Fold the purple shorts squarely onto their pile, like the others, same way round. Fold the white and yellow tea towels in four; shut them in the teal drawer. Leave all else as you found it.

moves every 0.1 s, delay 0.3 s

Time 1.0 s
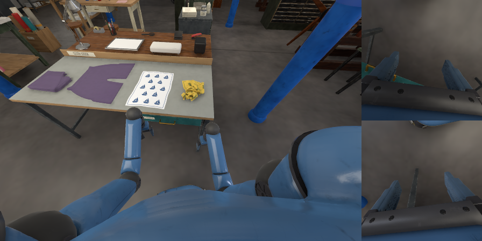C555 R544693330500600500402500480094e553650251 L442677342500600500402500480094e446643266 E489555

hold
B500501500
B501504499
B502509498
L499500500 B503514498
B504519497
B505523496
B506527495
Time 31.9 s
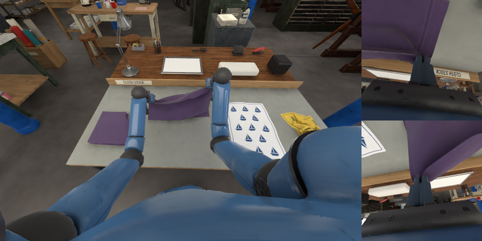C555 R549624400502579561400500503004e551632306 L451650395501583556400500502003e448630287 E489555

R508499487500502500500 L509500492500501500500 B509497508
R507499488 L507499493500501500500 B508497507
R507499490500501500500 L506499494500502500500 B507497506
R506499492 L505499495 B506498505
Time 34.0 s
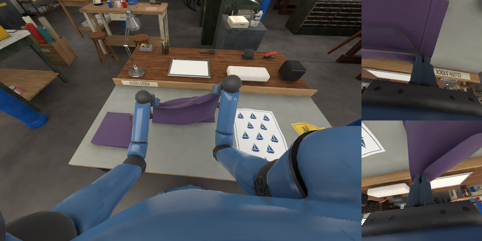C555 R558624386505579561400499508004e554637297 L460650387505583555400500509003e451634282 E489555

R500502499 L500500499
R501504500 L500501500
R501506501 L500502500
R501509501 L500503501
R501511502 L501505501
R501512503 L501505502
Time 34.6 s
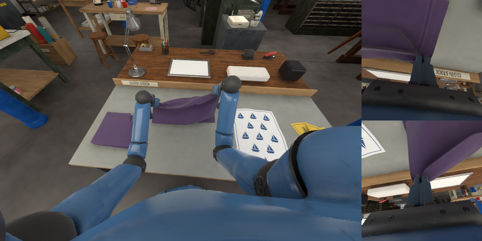C555 R558625386505579561400499508004e554638297 L460650387505583555400500509003e451634282 E489555

R502512504501501499500 L501505502
R502512506500501499500 L500505504
R501513509499500500500 L500506505500500500500
R501512513 L500506507499500500500
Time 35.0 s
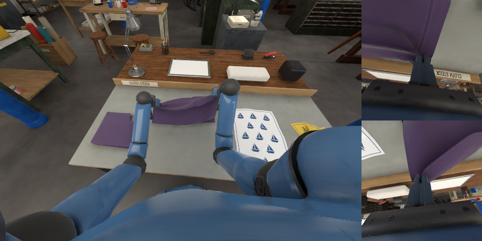C555 R559629387505579561400499508004e554639294 L460652388505583555400500509003e451634281 E489555

R502513515499500500500 L500507509
R502513517 L500507510499500500500
R502513518499500500500 L501507511498500500500
R502513517 L501507510
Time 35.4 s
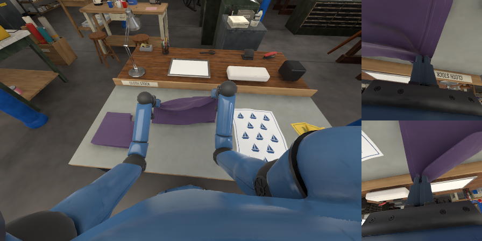C555 R559636392505580560400500509004e554639294 L460655390505584555400500509003e451633283 E489555

R502513515499500500500 L500507509
R502513515499500500500 L500508509499500500500
R502513515499500501500 L501507509
R501513515499500501500 L501507509499500501500
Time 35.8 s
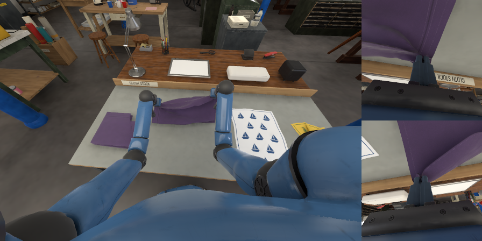C555 R560642400505581559400500509004e554637297 L460659395505585553400500509003e451630287 E489555

R502513515498500500500 L500508510
R502513515 L500508510499500500500
R502512515499500500500 L501508509
R501511512 L501506508
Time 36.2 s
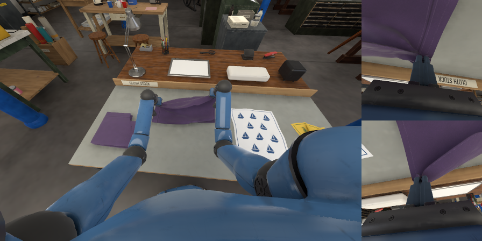C555 R561648407504582557400499509004e555635301 L461663399505586551400500509003e452627291 E489555

R501508510499500500500 L500505506499500500500
R501505507 L500503504
R501503504 L500501502
hold
